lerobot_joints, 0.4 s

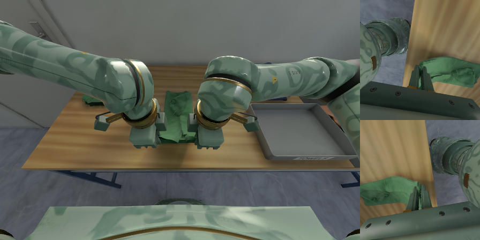R joints 94 26 -81 134 -131 115 159, 321 -56 136, 5 8 -100, -100 0 -5, 8. L joints 113 29 -98 136 120 -91 42, 322 69 136, 4 -9 -100, 100 0 4, 7. Torso joints 286. Base. Head 0 55. Camera 159 0 470, 57 0 -82, 0 -100 0
{"right_j1.pos": 94.3, "right_j2.pos": 26.1, "right_j3.pos": -81.2, "right_j4.pos": 134.5, "right_j5.pos": -131.3, "right_j6.pos": 115.5, "right_j7.pos": 158.9, "right_grip.pos": 7, "left_j1.pos": 113.1, "left_j2.pos": 29.5, "left_j3.pos": -98.4, "left_j4.pos": 135.7, "left_j5.pos": 120.4, "left_j6.pos": -90.9, "left_j7.pos": 42.5, "left_grip.pos": 6, "t1.pos": 286.1, "forward.pos": 0.0, "left.pos": 0.0, "turn_left.pos": 0.0, "pan.pos": 0.0, "tilt.pos": 55.0}

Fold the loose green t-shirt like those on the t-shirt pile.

{"right_j1.pos": 95.8, "right_j2.pos": 26.1, "right_j3.pos": -78.8, "right_j4.pos": 133.8, "right_j5.pos": -128.2, "right_j6.pos": 116.8, "right_j7.pos": 157.9, "right_grip.pos": 7, "left_j1.pos": 114.6, "left_j2.pos": 29.9, "left_j3.pos": -96.3, "left_j4.pos": 135.3, "left_j5.pos": 124.3, "left_j6.pos": -92.2, "left_j7.pos": 42.2, "left_grip.pos": 7, "t1.pos": 287.6, "forward.pos": 0.0, "left.pos": 0.0, "turn_left.pos": 0.0, "pan.pos": 0.0, "tilt.pos": 55.0}
